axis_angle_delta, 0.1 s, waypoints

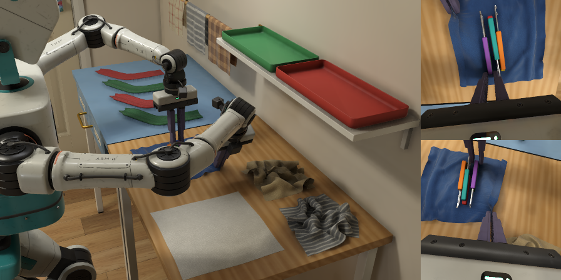R 582 -61 800, 0 50 -86, 100 4 2, 4. L 511 104 807, 0 -1 -100, -100 -8 0, 16. Base. Camera 96 -1138 1554, 34 80 -50, 92 -39 0

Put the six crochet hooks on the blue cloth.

right position: 0.0 0.0 -0.1; gripper: 0.6
left position: 0.0 0.1 0.3; rotation: 0.60 0.26 0.75 0.1
base: 0.0 0.0 0.0
